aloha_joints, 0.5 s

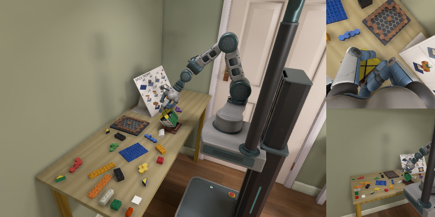R joints 96 -103 17 126 -12 9 99, 466 -43 121, 44 26 -86, 10 -97 -24, 41, tips 0 -30 157, -23 0 97, 0 30 157, 14 0 131. Torso joints 577. Base. Camera 30 944 701, 35 -81 -47, -91 -42 4
[1.670, -1.794, 0.289, 2.196, -0.209, 0.154, 1.736, 0.26, 0.000, -0.030, 0.157, -0.023, 0.000, 0.097, 0.000, 0.030, 0.157, 0.014, 0.000, 0.131, 0.577, 0.000, 0.000, 0.000]

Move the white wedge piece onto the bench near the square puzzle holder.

[1.454, -1.801, 0.536, 1.910, -0.088, 0.117, 1.715, 0.23, 0.000, -0.027, 0.157, -0.023, 0.000, 0.098, 0.000, 0.030, 0.157, 0.017, 0.000, 0.129, 0.577, 0.000, 0.000, 0.000]
